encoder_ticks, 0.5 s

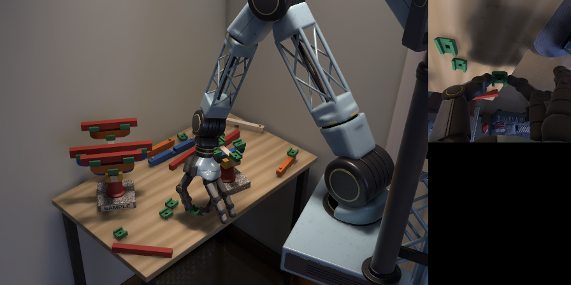R joints 20 34 11 130 32 26 139, 533 6 74, -2 34 -94, -100 0 2, 26, tips 0 -26 175, 30 113 166, 0 23 177, -30 111 168. Torso joints 469. Camera -102 1186 1226, 36 -74 -56, -89 -45 1
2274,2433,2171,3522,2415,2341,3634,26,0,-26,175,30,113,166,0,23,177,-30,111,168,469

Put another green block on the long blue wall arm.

2256,2445,2092,3358,2372,2486,3719,12,0,-6,167,30,98,175,0,-6,164,-30,99,174,469
